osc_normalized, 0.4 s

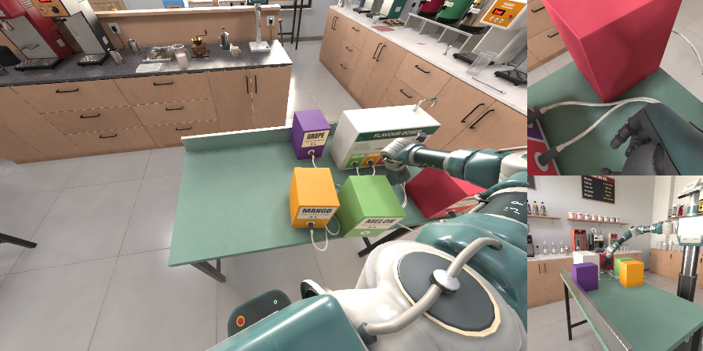R 341 -728 88, 53 -37 -77, -84 -34 -41, 14, tips 15 27 125, 15 68 126, 7 43 74, -10 41 66, -21 39 60. Base. Camera 120 -37 691, 56 -24 -80, -40 -92 0

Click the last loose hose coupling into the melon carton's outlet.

[0.033, 0.093, 0.004, 0.033, 0.003, -0.158, 0.71, 0.000, 0.000, 0.000, 0.000, 0.000, 0.000, 0.000, 0.000, 0.000, 0.000, 0.000, 0.000, 0.000, 0.000, 0.000, 0.000, 0.000, 0.000]
